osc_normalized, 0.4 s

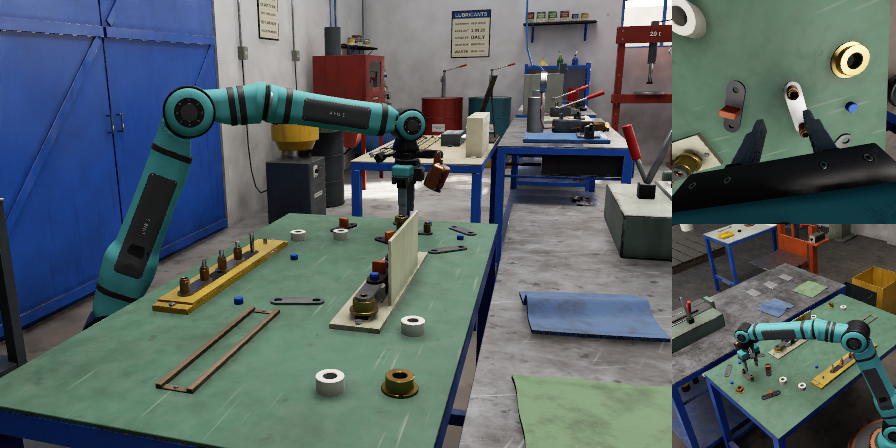R 696 451 73, 0 -1 -100, 2 100 -1, 52. Base. Camera 1164 -1110 429, -38 89 -24, 92 39 -2

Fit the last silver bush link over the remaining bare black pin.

[0.039, 0.073, -0.050, 0.002, 0.003, 0.062, 0.06, 0.000, 0.000, 0.000]
